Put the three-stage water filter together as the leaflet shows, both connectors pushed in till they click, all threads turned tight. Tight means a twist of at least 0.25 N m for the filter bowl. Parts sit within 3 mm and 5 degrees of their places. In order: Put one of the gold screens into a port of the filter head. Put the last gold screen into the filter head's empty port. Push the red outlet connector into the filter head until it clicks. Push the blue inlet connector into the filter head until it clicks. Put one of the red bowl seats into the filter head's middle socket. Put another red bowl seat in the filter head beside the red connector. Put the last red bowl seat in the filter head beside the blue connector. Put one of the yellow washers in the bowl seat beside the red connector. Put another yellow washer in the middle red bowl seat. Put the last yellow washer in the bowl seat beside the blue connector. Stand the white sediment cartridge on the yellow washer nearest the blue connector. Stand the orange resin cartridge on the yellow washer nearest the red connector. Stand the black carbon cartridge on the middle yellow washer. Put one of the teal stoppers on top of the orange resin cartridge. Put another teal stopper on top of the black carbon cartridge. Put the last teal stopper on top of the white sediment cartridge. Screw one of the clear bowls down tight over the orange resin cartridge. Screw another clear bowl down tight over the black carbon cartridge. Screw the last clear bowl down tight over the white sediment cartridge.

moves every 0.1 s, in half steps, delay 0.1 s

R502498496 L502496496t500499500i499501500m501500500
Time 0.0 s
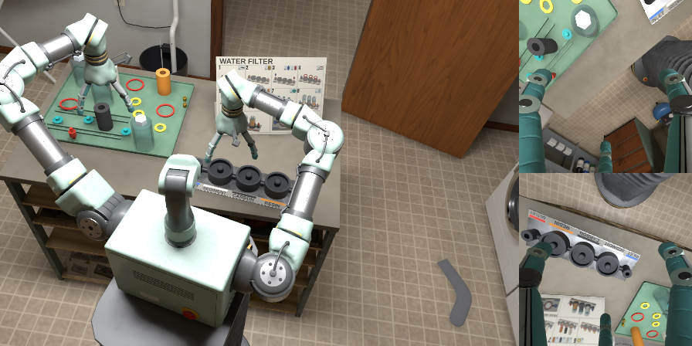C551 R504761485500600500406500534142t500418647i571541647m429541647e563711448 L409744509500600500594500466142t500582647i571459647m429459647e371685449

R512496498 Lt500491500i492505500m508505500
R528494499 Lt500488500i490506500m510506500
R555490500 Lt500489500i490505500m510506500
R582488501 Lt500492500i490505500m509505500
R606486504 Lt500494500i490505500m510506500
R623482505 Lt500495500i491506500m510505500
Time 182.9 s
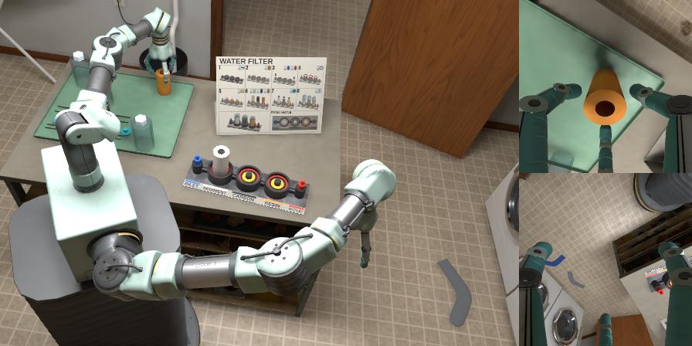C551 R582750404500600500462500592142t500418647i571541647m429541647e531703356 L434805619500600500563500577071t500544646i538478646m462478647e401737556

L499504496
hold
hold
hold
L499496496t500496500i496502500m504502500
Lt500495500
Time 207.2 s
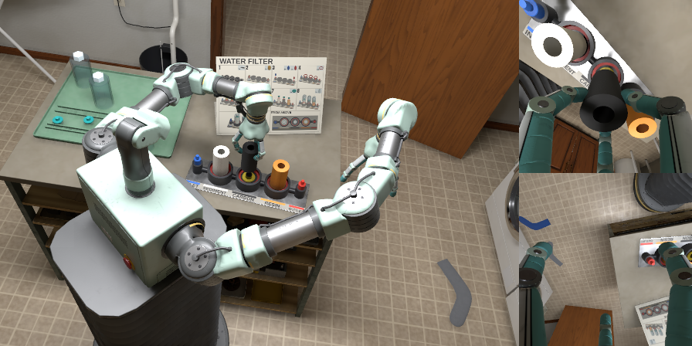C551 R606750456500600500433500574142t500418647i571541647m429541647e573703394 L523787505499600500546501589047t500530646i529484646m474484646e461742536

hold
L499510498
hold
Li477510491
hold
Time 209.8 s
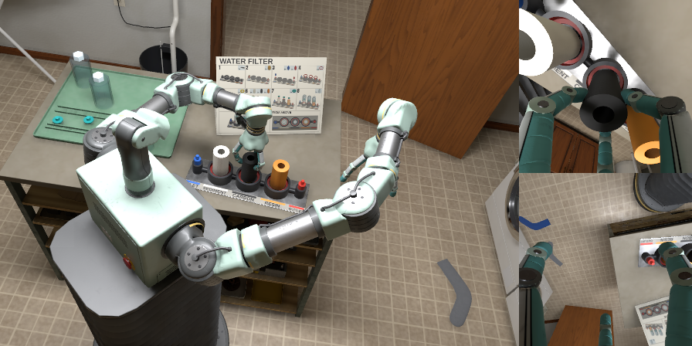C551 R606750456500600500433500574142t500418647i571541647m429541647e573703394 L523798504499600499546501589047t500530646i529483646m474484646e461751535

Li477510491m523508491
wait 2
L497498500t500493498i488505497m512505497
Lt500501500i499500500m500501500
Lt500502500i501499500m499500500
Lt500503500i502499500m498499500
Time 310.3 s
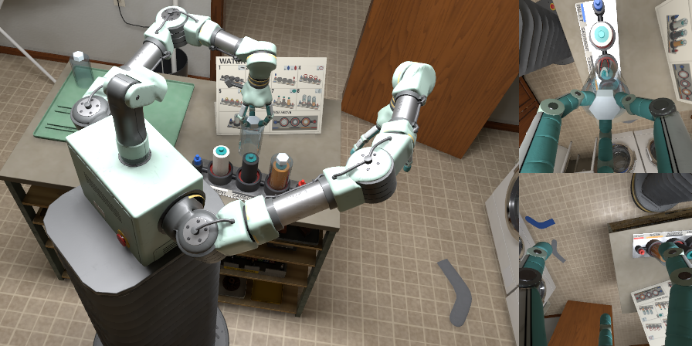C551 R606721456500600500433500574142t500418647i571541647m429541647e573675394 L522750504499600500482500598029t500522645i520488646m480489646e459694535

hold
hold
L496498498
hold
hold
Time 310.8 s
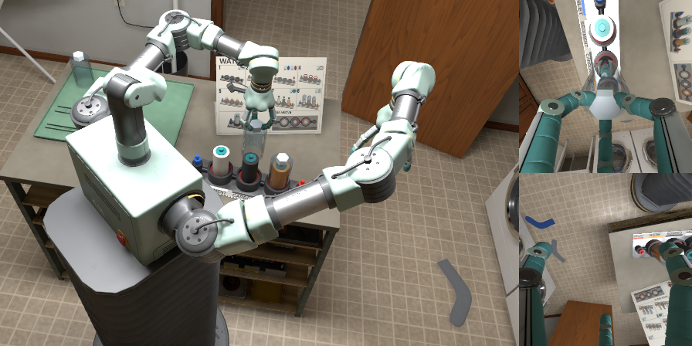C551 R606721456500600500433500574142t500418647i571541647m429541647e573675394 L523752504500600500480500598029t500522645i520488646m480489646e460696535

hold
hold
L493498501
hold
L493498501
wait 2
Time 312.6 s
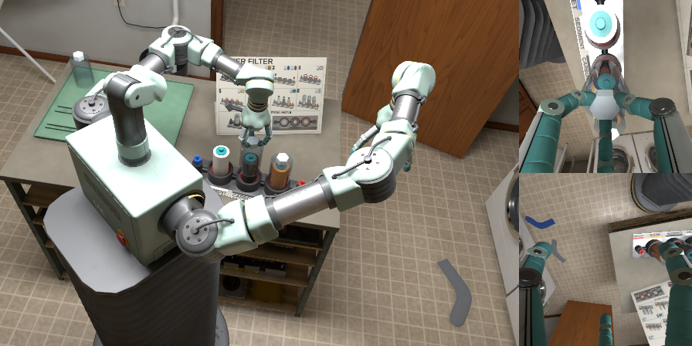C551 R606721456500600500433500574142t500418647i571541647m429541647e573675394 L523775504500600499480501598029t500522645i520488646m480489646e459712536

hold
L496510498
hold
hold
hold
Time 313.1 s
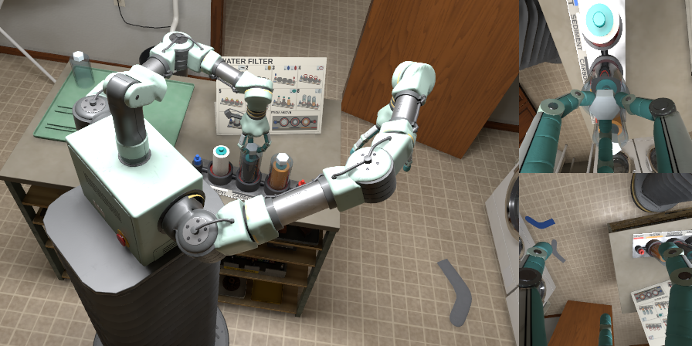C551 R606721456500600500433500574142t500418647i571541647m429541647e573675394 L522780504500600499480501598029t500522645i520488646m480489646e459715536

L497500500
L497504500
L497508500
L499508498
Lt500473485i463520472m537520472
hold
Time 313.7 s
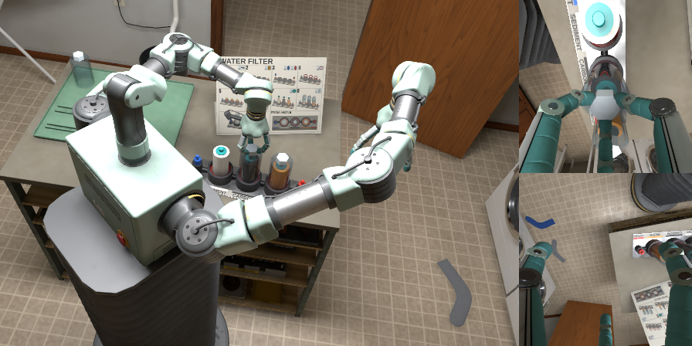C551 R606721456500600500433500574142t500418647i571541647m429541647e573675394 L522782504500600499480501598029t500522645i520488646m480489646e459715536

hold
L496498498500544500500
L496498498500588500500
L496498498499624498500
L497498497500636497500
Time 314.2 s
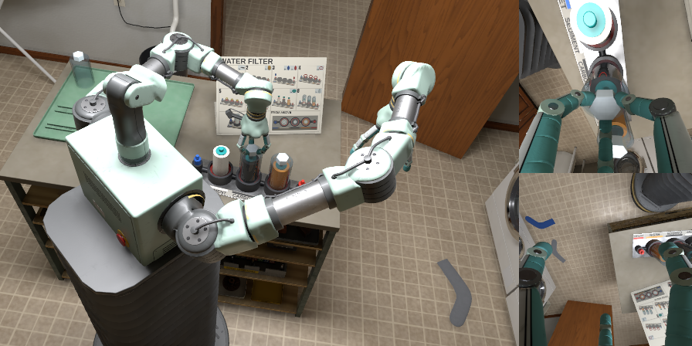C551 R606721456500600500433500574142t500418647i571541647m429541647e573675394 L523782504500600499498501600029t500522645i519488646m480489646e460714536

L496498498500642497500
L496498498500644497500
L496498498500644497500
L496498498500644497500
L496498498500644497500
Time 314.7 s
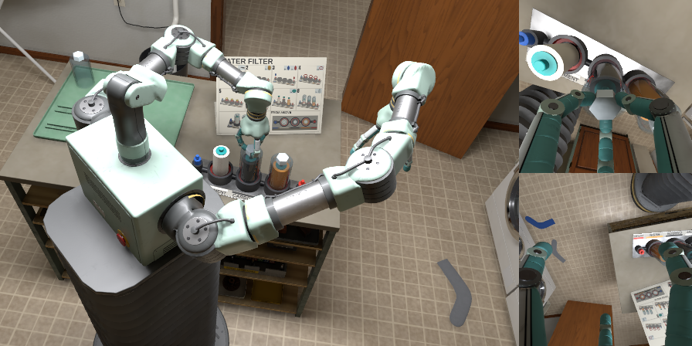C551 R606721456500600500433500574142t500418647i571541647m429541647e573675394 L523782504500600498585500552029t500522645i519488646m480489646e461707536

L496498498500644497500
L496498498500644497500
L496498498500644497500
L496498498500646497500
L496498498500646497500
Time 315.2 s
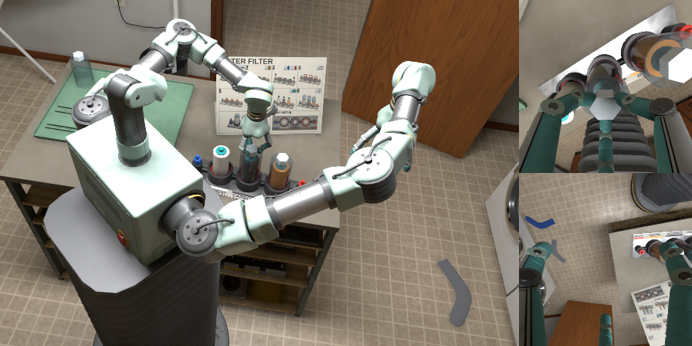C551 R606721456500600500433500574142t500418647i571541647m429541647e573675394 L523782504500600499591499458029t500522646i519488646m480489646e462702535

L496498498500644497500
L496498498500644497500i464520473m538518472
L497498500500644497500
L497498500500644497500
L497498500499644498500
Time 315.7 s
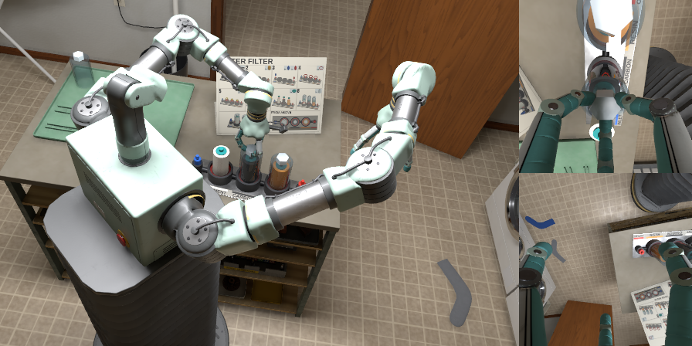C551 R606721456500600500433500574142t500418647i571541647m429541647e573675394 L523782504500600499516499401029t500522645i519488646m480489646e463697533

L497498500499646498500
L497498500497646497500
L497498500499646496500
L497498500499644496500
L500498500500638497500
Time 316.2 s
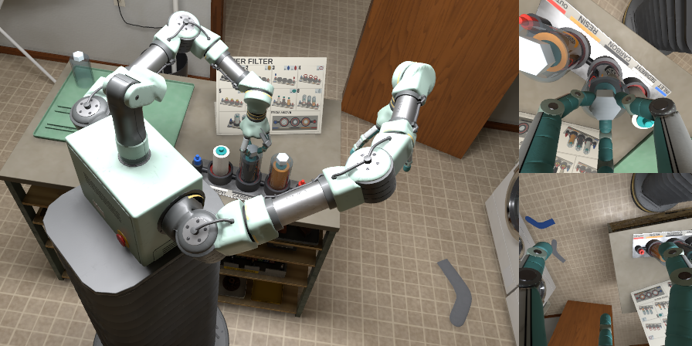C551 R606721456500600500433500574142t500418647i571541647m429541647e573675394 L523782504500600499426499432029t500522646i519488646m480489646e464694532

L500496500499600498500
L500496500500558500500
hold
hold
L499496498
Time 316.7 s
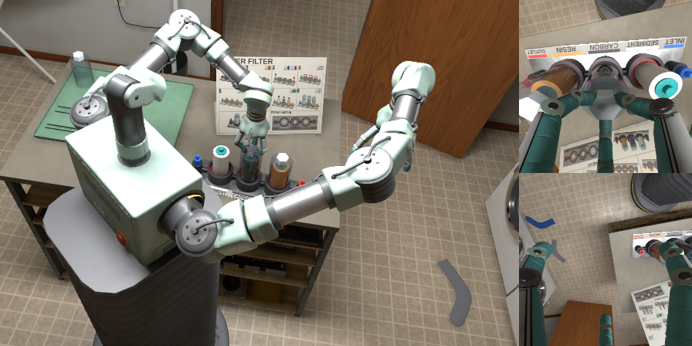C551 R606721456500600500433500574142t500418647i571541647m429541647e573675394 L523782504500600499402500479029t500522646i519488646m480489646e464693532

hold
L499498498t500479489i471516481m530515481
Lt500493497i489506495m511506495
Lt500501500i501500500m499500500
Lt500502500i501499500m499499500
Lt500502500i502498500m498498500
Lt500503500i503498500m497498500
Lt500507500i507496500m494495500
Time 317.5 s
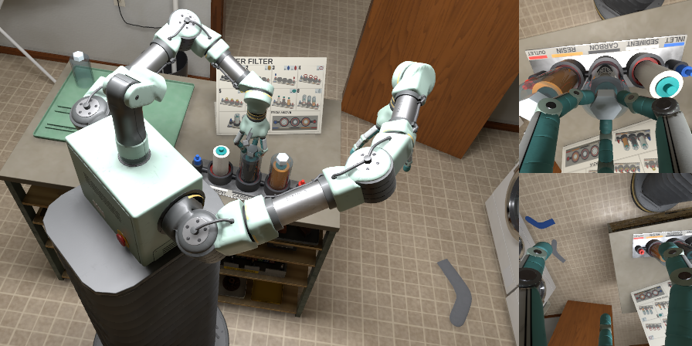C551 R606721456500600500433500574142t500418647i571541647m429541647e573675394 L523782504500600499402500480035t500526646i522487647m477488647e465693532

Lt500507500i506497500m495496500
Lt500504500
hold
L497496500500498500500
L497496500500486500500
L497494500503466500500
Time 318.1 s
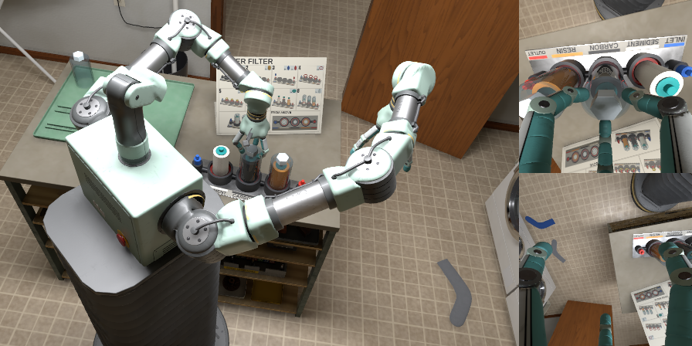C551 R606721456500600500433500574142t500418647i571541647m429541647e573675394 L523782504500600499402500479049t500533646i528484647m472483647e465693532

L497494500503430500500
L496496498503396500500
L496498498501372502500
L496498498500362500500
L497498500500358500500
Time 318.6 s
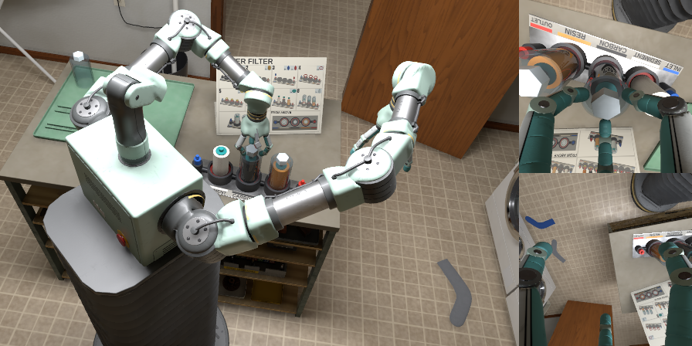C551 R606721456500600500433500574142t500418647i571541647m429541647e573675394 L523782504500600500423500437049t500533646i528484647m472483647e464694532

L497498500500356500500
L497498500500356500500
L497498500500356500500
L496498498500356500500
L497496500500356500500
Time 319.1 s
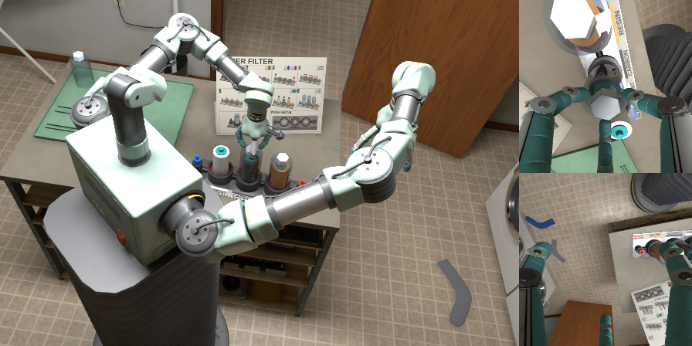C551 R606721456500600500433500574142t500418647i571541647m429541647e573675394 L523782504500600500509500400049t500533646i528484647m472483647e463697533

L496498498500356500500
L497498500500356500500
L497498500501356502500
L497498500501356502500
L496498498501356502500
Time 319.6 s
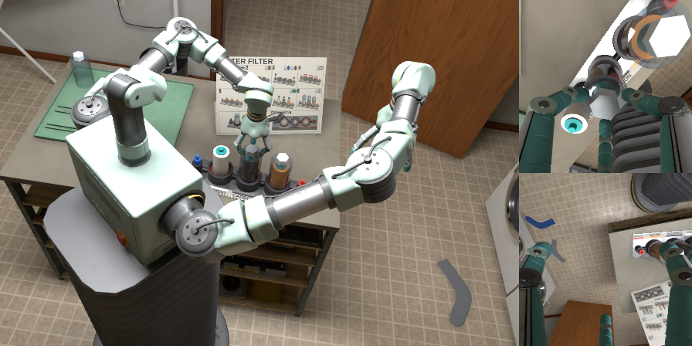C551 R606721456500600500433500574142t500418647i571541647m429541647e573675394 L523782504500600500592500460049t500533646i528484647m472483647e462703535

L499496498502356499500
L497498497502356499500
L497498500502356499500
L497498500500356500500
L497498500500356500500
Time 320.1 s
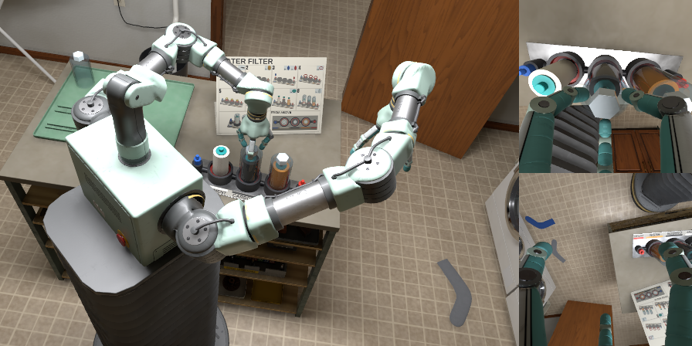C551 R606721456500600500433500574142t500418647i571541647m429541647e573675394 L523782504500600500589500546049t500533646i528484647m472483647e461707535

L496498498500356500500
L497498500500356500500
L496498498500356500500
L497498500500356500500
L497498500500356500500
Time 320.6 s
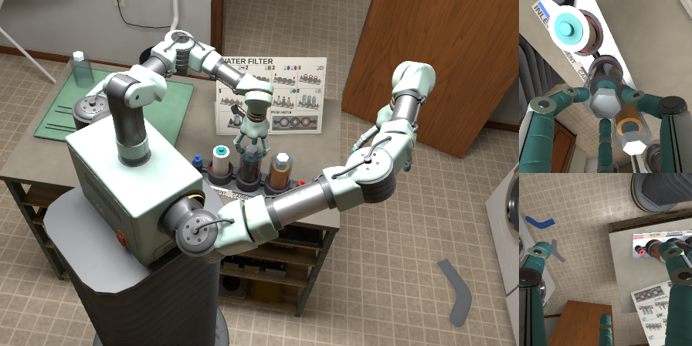C551 R606721456500600500433500574142t500418647i571541647m429541647e573675394 L523782504500600500502500600049t500533646i528484647m472483647e460715536

L499498498500362500500
L497498500500398500500
hold
hold
hold
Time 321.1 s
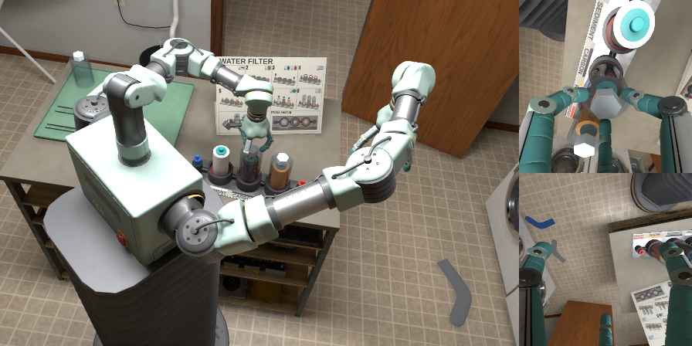C551 R606721456500600500433500574142t500418647i571541647m429541647e573675394 L523782504500600500436500577049t500533646i528484647m472483647e460720536

L497498497500498500500
hold
hold
Lt500497500i496502500m503502500
Lt500496500m504503500
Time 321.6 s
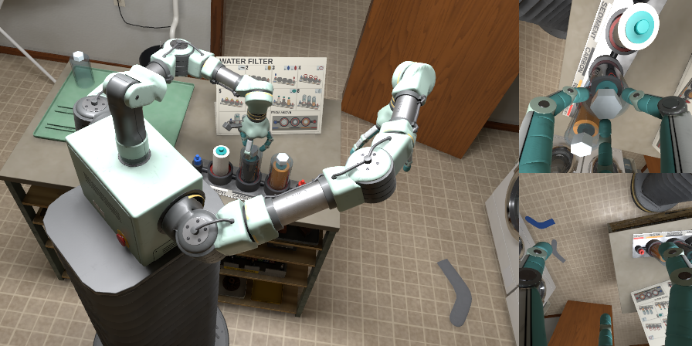C551 R606721456500600500433500574142t500418647i571541647m429541647e573675394 L523782504500600500434500575048t500532646i528484647m472484647e460720536

L497496500i495502500m504503500
Lt500496501i495503500m504503500
Lt500496501i496503500m504503500
Lt500496500i496503500m504502500
L497498500t500494500i495503500m504502500
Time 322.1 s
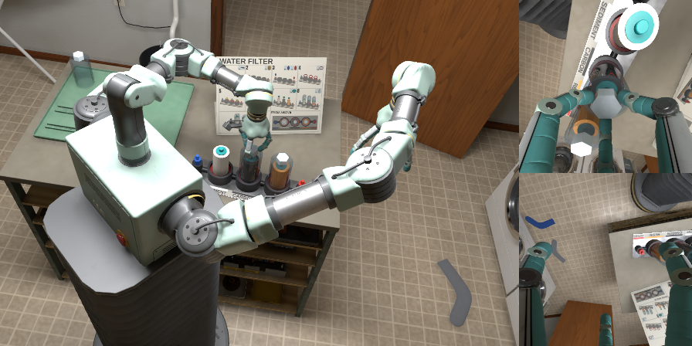C551 R606721456500600500433500574142t500418647i571541647m429541647e573675394 L523782504500600500434500575035t500526647i522488647m478488647e460720536

Lt500498499i498501499m502501499
Lt500492497i491505496m509505496
Lt500486494i483510491m517510491
L497498500500508500500t500482492i478513487m522513488
L497498500500544500500
L497496500500588500500
L499496498500622500500
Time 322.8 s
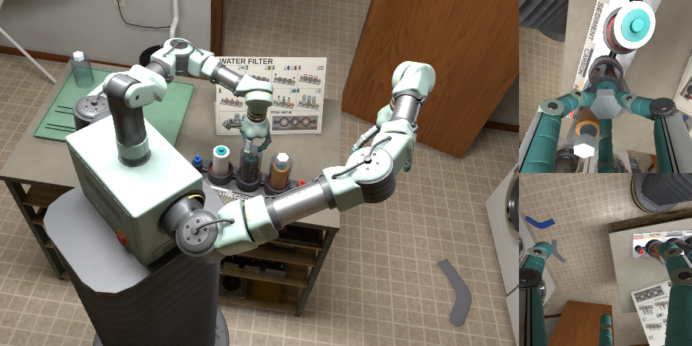C551 R606721456500600500433500574142t500418647i571541647m429541647e573675394 L523782504500600500449500586030t500523646i519488646m480489646e460718536

L499496498500640500500
L499496498499646498500
L497498500499648498500
L497496500499648498500
L499498498500648500500
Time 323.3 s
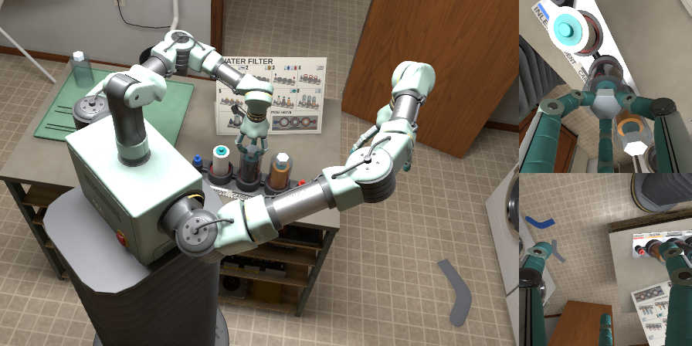C551 R606721456500600500433500574142t500418647i571541647m429541647e573675394 L523782504500600500542500591030t500523646i519488646m480489646e461712536

L499498498500648500500
L499496498500648500500
L499496498499648498500
L499496498499648498500
L499498498499648498500
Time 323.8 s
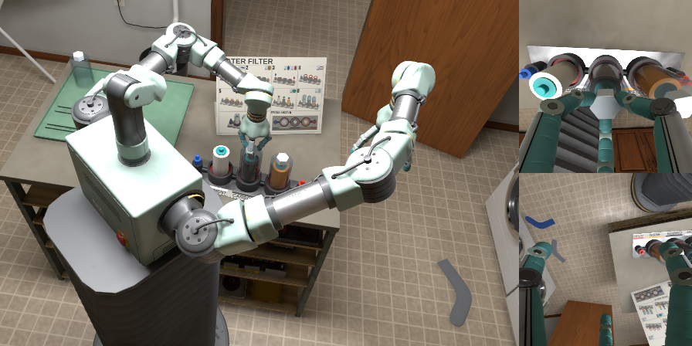C551 R606721456500600500433500574142t500418647i571541647m429541647e573675394 L523782504500600500599500514030t500523646i519488646m480489646e462705535

L499498498500648500500
L497496497500648500500
L497498497500648500500
L497498497500648500500
L497498497499650498500
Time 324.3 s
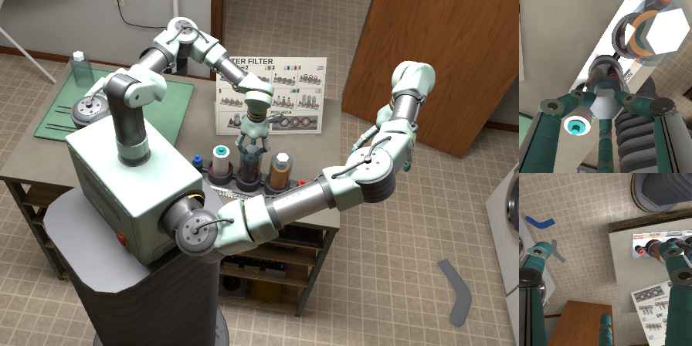C551 R606721456500600500433500574142t500418647i571541647m429541647e573675394 L523783504500600500572500431030t500523646i519488646m480489646e463701534

L497496497499650498500
L497496497499650498500i480514488m521511488
L497498497500648500500
L499498498500648500500
L497498497500648500500
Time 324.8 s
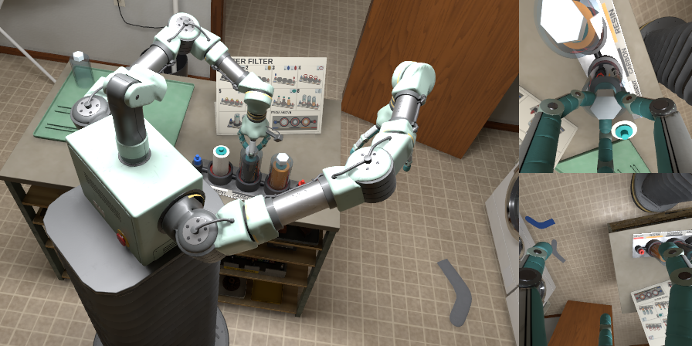C551 R606721456500600500433500574142t500418647i571541647m429541647e573675394 L523783504500600500470500405030t500523646i519488646m480488646e464696532

L497496500500648500500
L497496500500648500500
L497498500500642500500
L497496500500604500500
L496496498500560500500
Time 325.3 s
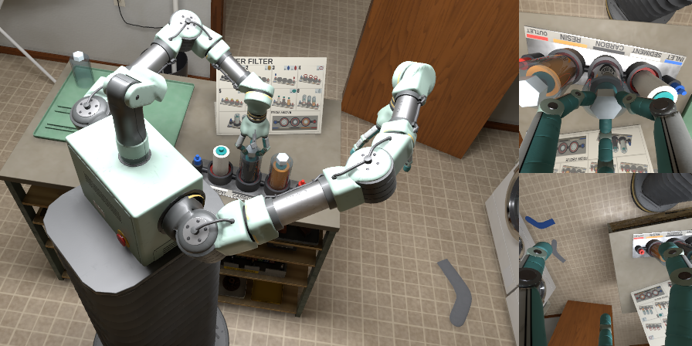C551 R606721456500600500433500574142t500418647i571541647m429541647e573675394 L523783504500600500405500470030t500523646i519489646m480489646e465693531

hold
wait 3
Lt500488495i484510492m516508492
Lt500496499i494504498m506503498
Lt500501500i501500500m499500500
Lt500502500i502499500m498499500
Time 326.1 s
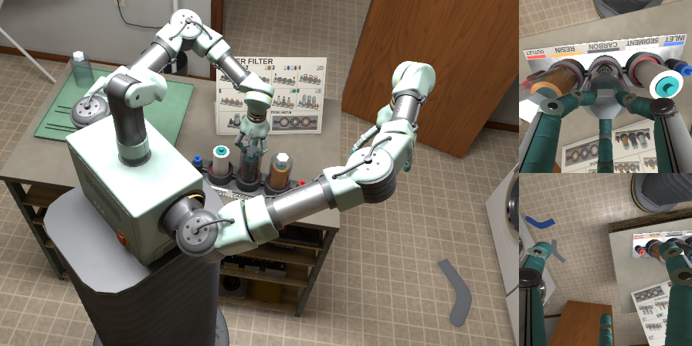C551 R606721456500600500433500574142t500418647i571541647m429541647e573675394 L523783504500600500402500480031t500524647i520488647m479488646e465692531

L497498500t500503500i503499500m498499500
Lt500504500i503498500m497498500
Lt500506500i506497500m495497500
hold
Lt500503500
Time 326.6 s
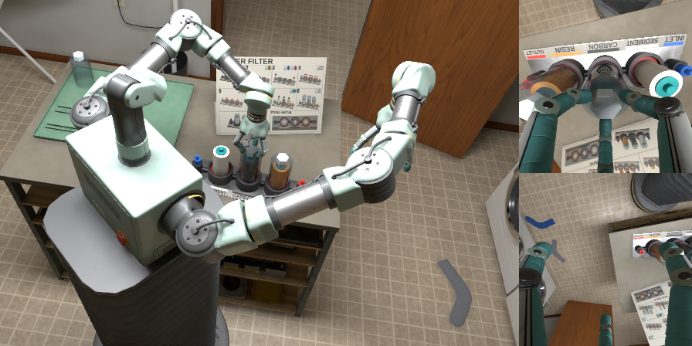C551 R606721456500600500433500574142t500418647i571541647m429541647e573675394 L523783504500600500402500480043t500530647i525485647m474485646e465692531

hold
L497498500500498500500
L497498500500486500500
L497498500500466500500
L496498498500430500500
L496498498500396500500
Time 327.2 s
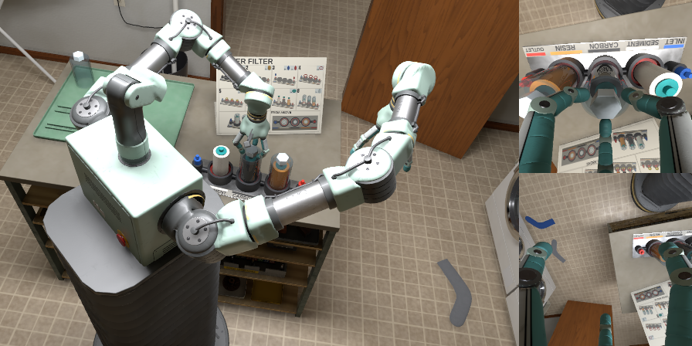C551 R606721456500600500433500574142t500418647i571541647m429541647e573675394 L523783504499600500403500474048t500532647i528484647m472484646e465693531

L496498498500372500500
L497498500500362500500
L497498500502358499500
L497496500502356499500
L496496498500356500500
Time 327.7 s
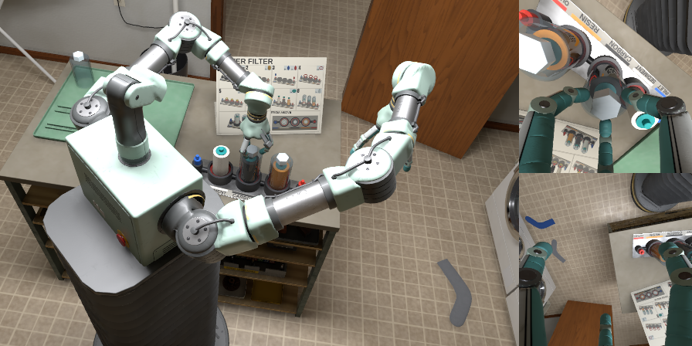C551 R606721456500600500433500574142t500418647i571541647m429541647e573675394 L523783504500600500452500412048t500532647i528484647m472484646e464695532

L497498500500356500500
L496498498500356500500
L497498500502356499500
L497498500500356500500
L497498500500356500500
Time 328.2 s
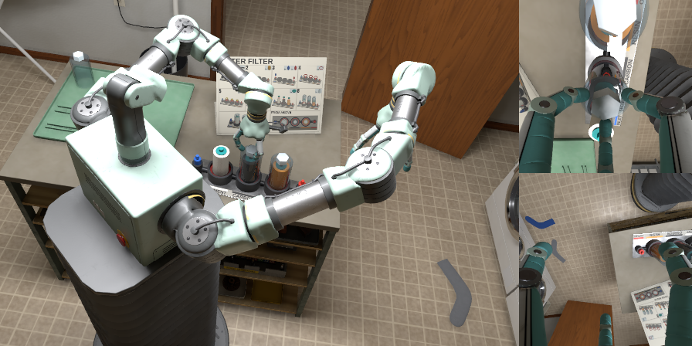C551 R606721456500600500433500574142t500418647i571541647m429541647e573675394 L523783504500600500554500416048t500532647i528484647m472484646e463700534

L497498500500356500500
L497498500500356500500
L496498498500356500500
L497496497501356502500
L497498497501356502500
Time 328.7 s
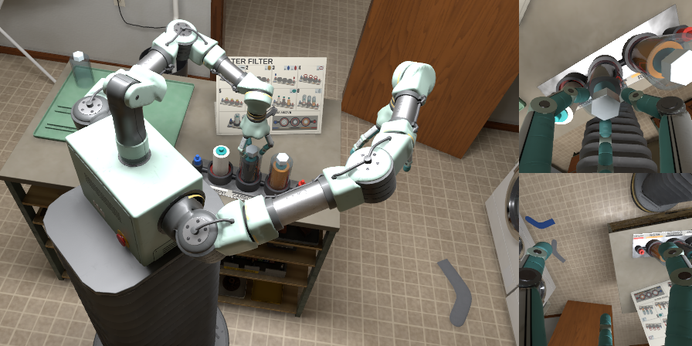C551 R606721456500600500433500574142t500418647i571541647m429541647e573675394 L523783504500600500600500498048t500532647i528484647m472484646e462705535

L499498498501356502500
L497498500500356500500
L497498500500356500500
L497498500502356499500
L497498500500356500500
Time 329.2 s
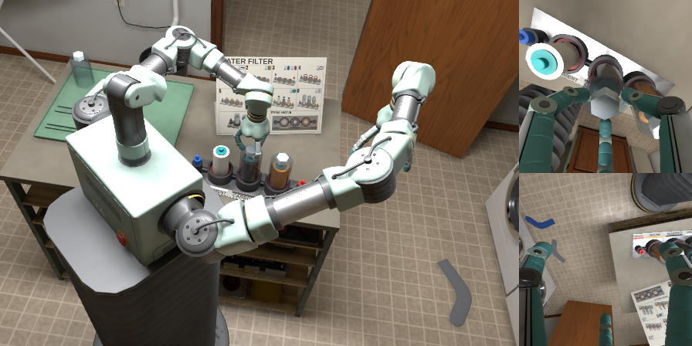C551 R606721456500600500433500574142t500418647i571541647m429541647e573675394 L523783504500600500557500582048t500532647i528484647m472484646e461711536

L496498498500356500500
L496498498500356500500
L496498498501356502500
L497498500501362502500
L497498500500398500500
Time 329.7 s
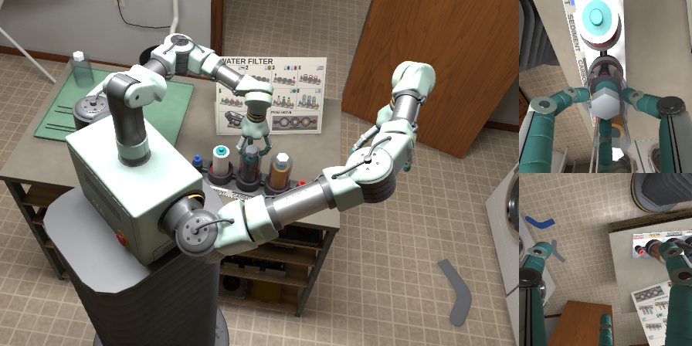C551 R606721456500600500433500574142t500418647i571541647m429541647e573675394 L523783504500600500464500593048t500532647i528484647m472484646e460718536

hold
hold
L499496498500492500500
hold
hold
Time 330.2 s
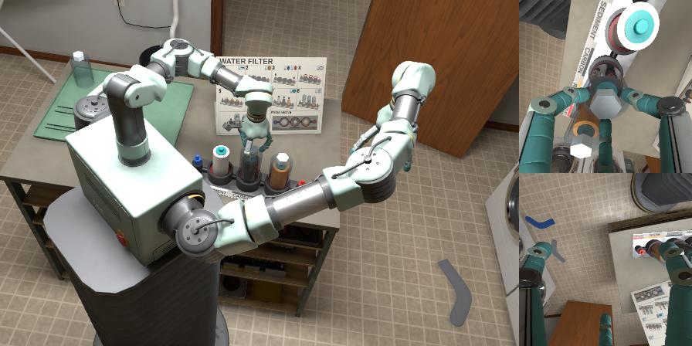C551 R606721456500600500433500574142t500418647i571541647m429541647e573675394 L523783504500600500434500575048t500532647i528484647m472484646e460720536

L497498500t500495500i496502500m503502500
Lm504502500
Lt500495500i496502500m504502500
Lt500495500i496503500m504502500
Lt500495500i496503500m504502500
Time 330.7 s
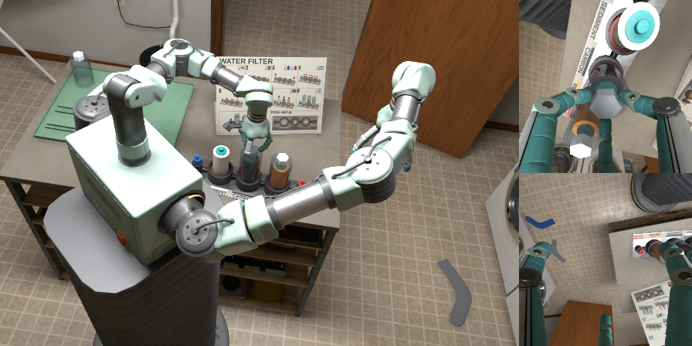C551 R606721456500600500433500574142t500418647i571541647m429541647e573675394 L523783504500600500434500575038t500527647i524486647m476486646e460720536

Lt500495500i496503500m504502500
Lt500500499i498501500m504503500
Lt500496498i495503498m504503498
Lt500489495i487507494m512507494
Lt500483493i480511490m518510490
L497496500500508500500t500486495i485509493m514508493
L499496498500544500500t500487495
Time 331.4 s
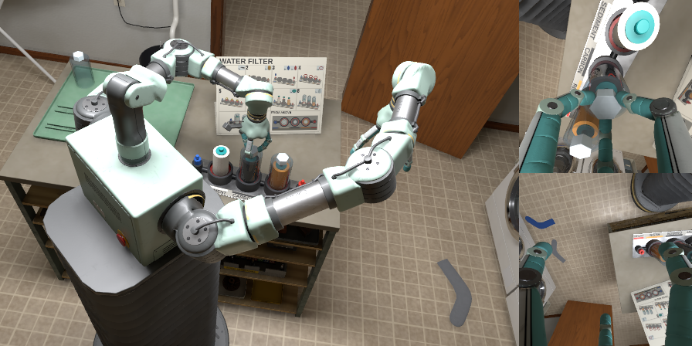C551 R606721456500600500433500574142t500418647i571541647m429541647e573675394 L523783504500600500434500575030t500523646i520488646m480488646e460720536

L499496498500588500500i485509492m515508493
L499496498500622500500i485510492
L499496498499640498500
L497496497499646498500
L497496497499648498500t500486494i484511491m516509492
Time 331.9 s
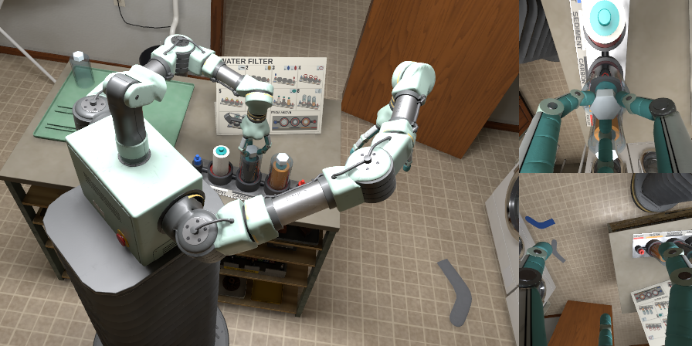C551 R606721456500600500433500574142t500418647i571541647m429541647e573675394 L523783504499600500483500599030t500523646i520488646m480488646e460716536

L497496497499648498500t500485494i483511491m517510491
L497496497500648500500m518510491
L497496497500648500500t500484493i481512489m519511490
L497496497500648500500
L497496497499648498500t500483493i480513489m520511490
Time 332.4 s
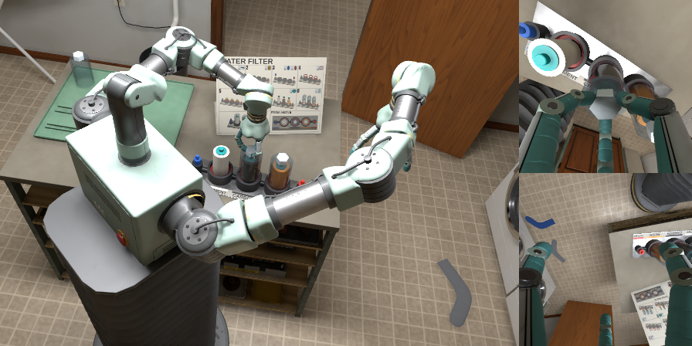C551 R606721456500600500433500574142t500418647i571541647m429541647e573675394 L523783504500600500574500567030t500523646i520488646m480488646e461709535

L497496500499648498500t500483492m520511489
L497496500499648498500i480513488
L496496498500648500500
L496496498500648500500
L496496498500648500500
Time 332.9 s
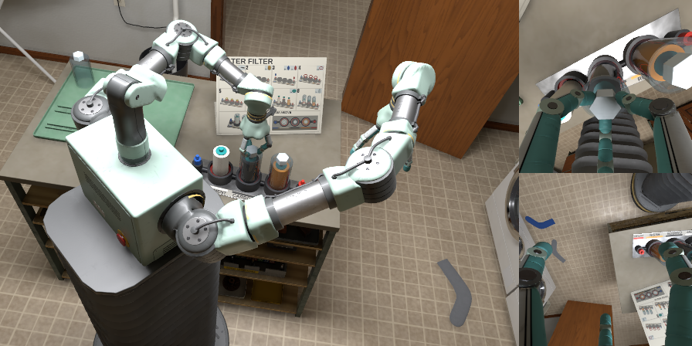C551 R606721456500600500433500574142t500418647i571541647m429541647e573675394 L523783504500600500596500474030t500523646i520488646m480488646e462703535

L497496500500648500500
L497496500500650500500
L497496500500650500500
L497496500500648500500
L497496500500648500500
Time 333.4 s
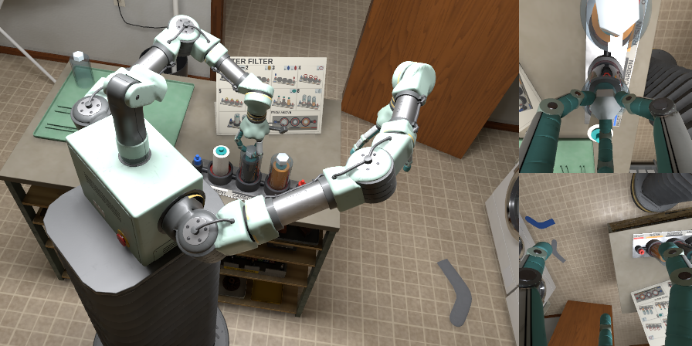C551 R606721456500600500433500574142t500418647i571541647m429541647e573675394 L523783504500600500519500402030t500523646i520488646m480488646e464698533

L497496500500648500500
L497496500500648500500
L497496500500648500500
L497496500500648500500
L497496500500642500500
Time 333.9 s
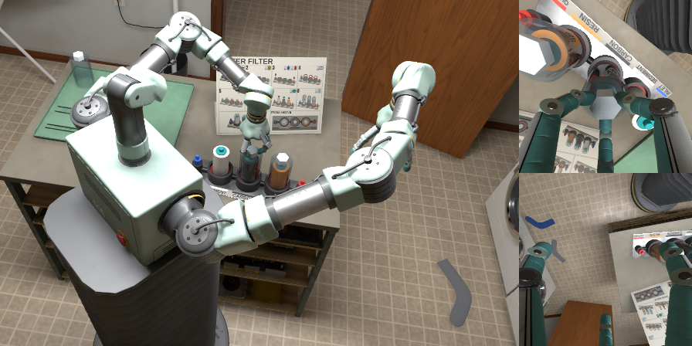C551 R606721456500600500433500574142t500418647i571541647m429541647e573675394 L523783504500600500435500424030t500523646i520488646m480488646e465695532

L499496498500604500500
L499496498500560500500
L499496498500526500500i481514489m521511489
hold
hold
